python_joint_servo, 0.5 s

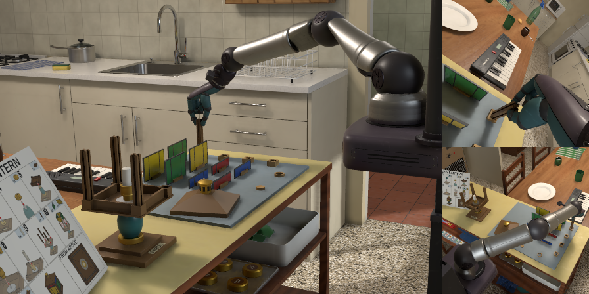R joints 44 76 47 45 -35 35 -19, 754 -287 989, 3 0 -100, 100 0 3, 2, tips 15 34 124, 16 60 125, 7 44 71, -10 40 64, -21 39 58. Torso joints 795. Base. Camera -282 1546 1460, 45 -86 -26, -89 -46 -3
arm.servo_j([0.768, 1.320, 0.815, 0.785, -0.612, 0.616, -0.330])
arm.gripper.move(0.002)
arm.move_thumb(0.015, 0.034, 0.124)
arm.move_index(0.016, 0.060, 0.125)
arm.move_middle(0.007, 0.044, 0.071)
arm.move_ring(-0.010, 0.040, 0.064)
arm.move_little(-0.021, 0.039, 0.058)
torso.move(0.795)
base.move(0.000, 0.000, 0.000)

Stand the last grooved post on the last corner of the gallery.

arm.servo_j([0.775, 1.271, 0.814, 0.815, -0.603, 0.634, -0.310])
arm.gripper.move(0.000)
arm.move_thumb(0.016, 0.050, 0.119)
arm.move_index(0.018, 0.046, 0.120)
arm.move_middle(0.007, 0.044, 0.066)
arm.move_ring(-0.010, 0.040, 0.058)
arm.move_little(-0.021, 0.039, 0.053)
